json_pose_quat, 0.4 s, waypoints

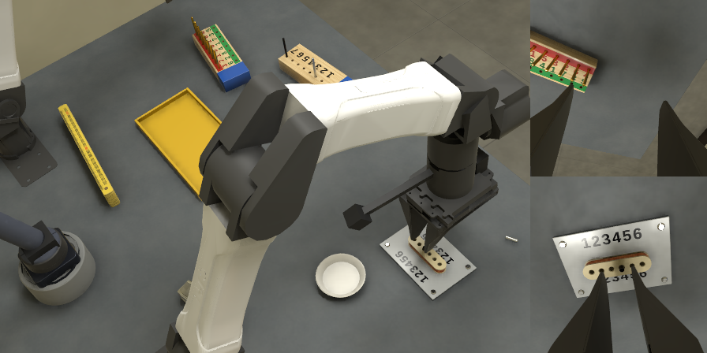R 397 -338 49, -1 0 -100, 6 100 0, 23. L 400 296 136, 4 1 -100, -4 100 1, 75. Camera 35 -694 858, 27 57 -78, 78 -60 -17
{"right": {"position": [0.397, -0.338, 0.049], "rotation": [0.005, -0.030, -1.000, -0.001], "gripper": 0.023}, "left": {"position": [0.400, 0.296, 0.136], "rotation": [0.021, -0.019, 1.000, 0.006], "gripper": 0.075}}

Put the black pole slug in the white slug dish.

{"right": {"position": [0.402, -0.338, 0.046], "rotation": [-0.003, -0.035, -0.999, 0.002]}}
